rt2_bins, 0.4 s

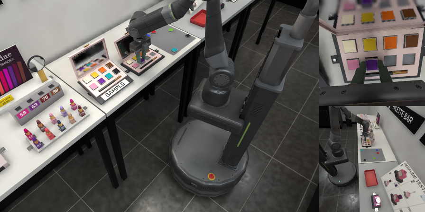R 484 54 894, 0 -1 -100, -24 -97 1, 28. Camera -49 921 1708, 28 -58 -77, -89 -45 1

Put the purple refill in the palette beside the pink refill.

0 128 128 125 128 128 128 195
